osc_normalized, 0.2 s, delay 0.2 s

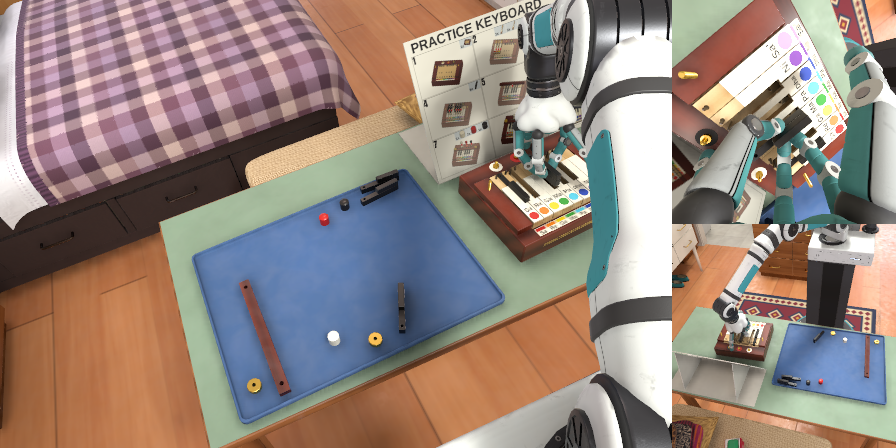R 584 -343 95, -32 3 -95, -3 100 4, 10, tips 0 -12 147, 97 -32 140, 7 11 147, -8 11 146, -98 -32 141. Base. Camera 46 195 826, 63 -14 -77, -36 -92 -13

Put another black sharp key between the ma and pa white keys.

[-0.002, -0.002, -0.022, -0.006, -0.045, 0.001, 1.00, 0.000, 0.000, 0.000, 0.000, 0.000, 0.000, 0.000, 0.000, 0.000, 0.000, 0.000, 0.000, 0.000, 0.000, 0.000, 0.000, 0.000, 0.000]
